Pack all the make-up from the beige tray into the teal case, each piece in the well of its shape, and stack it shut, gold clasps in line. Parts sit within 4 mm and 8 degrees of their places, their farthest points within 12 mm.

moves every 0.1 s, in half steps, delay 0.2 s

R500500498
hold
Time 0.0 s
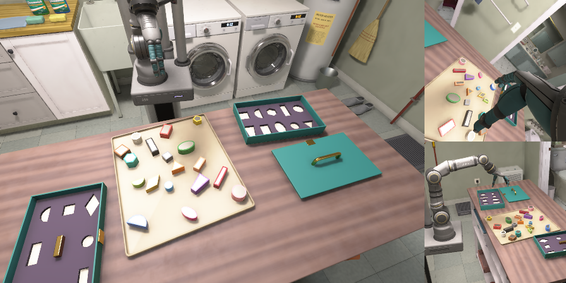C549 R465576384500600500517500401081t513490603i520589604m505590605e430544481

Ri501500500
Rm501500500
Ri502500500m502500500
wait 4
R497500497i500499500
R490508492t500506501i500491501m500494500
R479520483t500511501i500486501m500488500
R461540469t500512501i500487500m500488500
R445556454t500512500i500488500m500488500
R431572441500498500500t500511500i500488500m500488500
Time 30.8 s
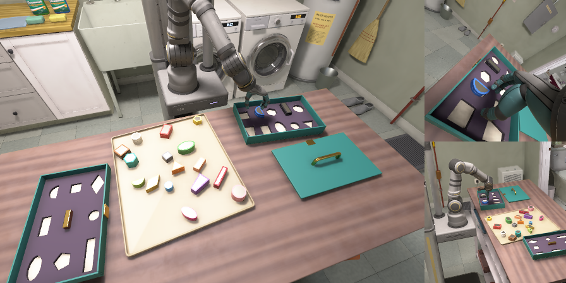C549 R536637409500600500600500505044t513511604i520568605m506568605e474544456

R358502460500514502500
R356504462500512502500
R356504462502514500500
R357506464500512500500
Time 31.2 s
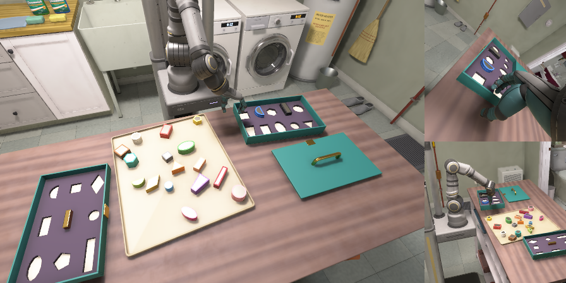C549 R516637404500600499600500499045t513511604i520568605m506568605e472544462

R357508464502512501500
R355510466500512502500
R355510466500514502500
R355512466500514502500
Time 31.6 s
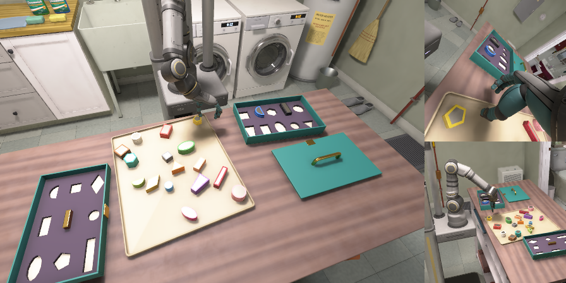C549 R490638398500600500600500491045t513511604i520568605m506568605e469544459

R360514469502514501500
R369514471500512502500
R387514477500510502500
R413512483
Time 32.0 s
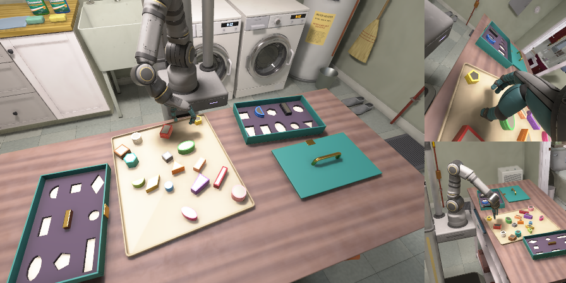C549 R470640393500600500599500484045t513511604i520568605m506568605e465545452

R443508488500504500500
hold
R489502497500502500500
hold
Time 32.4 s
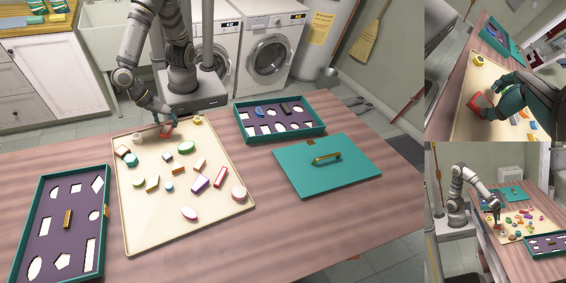C549 R458641391500600500598500481045t513511604i520568605m506568605e461546447

hold
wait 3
R502500500
R504500499
hold
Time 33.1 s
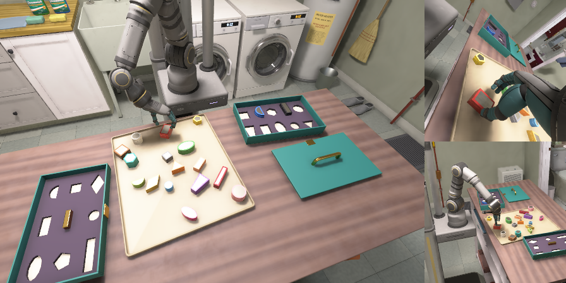C549 R458642391500600500598500480045t513511604i520568605m506568605e461546447

hold
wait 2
R500508498
R500516498500502500500
R500526498
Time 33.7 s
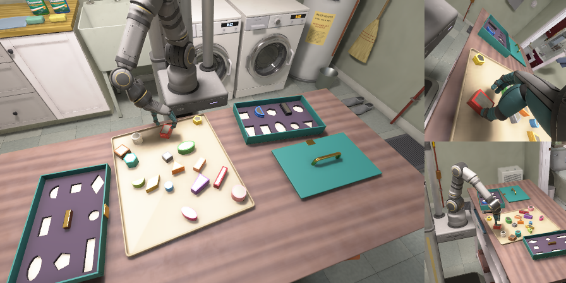C549 R458642391500600500598500480045t513511604i520568605m506568605e461546447

R500532500t500503500i500497500m500497500
R500530500t500505500i500495500m500495500
R500524500t500505500i500495500m500495500
R500514498t500505500i500495500m500495500
